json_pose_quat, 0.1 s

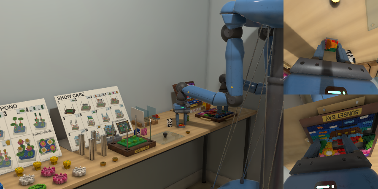R 312 -122 42, 0 0 -100, 0 100 0, 73. L 353 287 28, -1 0 -100, 60 80 0, 38. Base. Camera -801 1725 603, 71 -67 -21, -69 -72 0
{"right": {"position": [0.312, -0.122, 0.042], "rotation": [0.001, 0.000, 1.000, -0.002], "gripper": 0.073}, "left": {"position": [0.353, 0.287, 0.028], "rotation": [0.003, -0.318, -0.948, 0.001], "gripper": 0.038}, "base": [0.000, 0.000, 0.000]}

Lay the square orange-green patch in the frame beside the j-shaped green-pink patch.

{"right": {"position": [0.319, -0.126, 0.051], "rotation": [0.001, 0.002, 1.000, -0.002]}, "left": {"position": [0.353, 0.287, 0.043], "gripper": 0.029}}
